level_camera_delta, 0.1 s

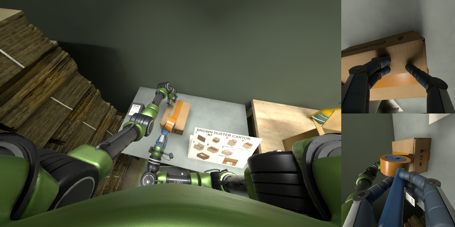R -36 669 224, 26 47 84, -10 88 -46, 12, tips 0 -15 144, 12 11 144, -12 17 146. L 21 820 581, 10 99 -13, 62 4 78, 30, tips 0 24 146, 12 -23 146, -12 -23 147. Base. Head 0 60. Camera 963, 0 87 50, 100 0 0

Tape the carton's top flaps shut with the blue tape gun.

R497498486496491495488t500520491i500490495m500479491 L498509496498500501506t500506502i500500500m500500500 B500500500
